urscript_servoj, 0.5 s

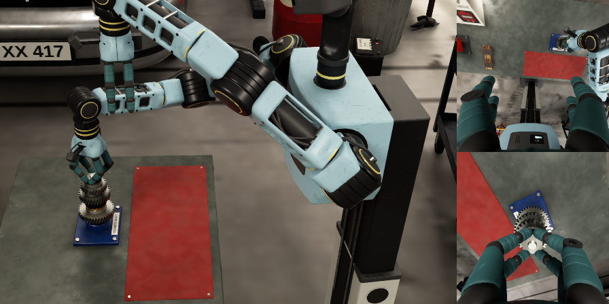R joints 56 24 -44 65 49 -101 53, 585 -226 179, 0 0 -100, 87 -49 0, 1, tips 20 -8 130, 19 9 129, -19 11 130, -19 -13 129. L joints 134 -12 -119 33 -36 108 -48, 494 -19 557, 0 0 -100, 0 -100 0, 112, tips 19 66 131, 19 -66 131, -19 -66 131, -19 66 131. Torso joints 852. Base. Camera 483 1188 1278, -14 -79 -59, -99 16 3
servoj([0.9845, 0.4179, -0.7617, 1.1375, 0.8505, -1.7651, 0.9294]) # right
rq_move(253) # right
set_thumb([0.020, -0.008, 0.130]) # right
set_index([0.019, 0.009, 0.129]) # right
set_middle([-0.019, 0.011, 0.130]) # right
set_ring([-0.019, -0.013, 0.129]) # right
servoj([2.3451, -0.2022, -2.0823, 0.5753, -0.6272, 1.8930, -0.8399]) # left
rq_move(0) # left
set_thumb([0.019, 0.066, 0.131]) # left
set_index([0.019, -0.066, 0.131]) # left
set_middle([-0.019, -0.066, 0.131]) # left
set_ring([-0.019, 0.066, 0.131]) # left
set_torso([0.852])
set_base([0.000, 0.000, 0.0000])

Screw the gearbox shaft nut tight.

servoj([0.9328, 0.3671, -0.6367, 1.1501, 0.7331, -1.8186, 1.7418]) # right
rq_move(255) # right
set_thumb([0.019, 0.000, 0.126]) # right
set_index([0.019, -0.005, 0.122]) # right
set_middle([-0.019, -0.006, 0.122]) # right
set_ring([-0.019, -0.002, 0.124]) # right
servoj([2.3492, -0.1978, -2.0809, 0.5851, -0.6259, 1.8902, -0.8364]) # left
set_base([0.000, 0.000, 0.0004])
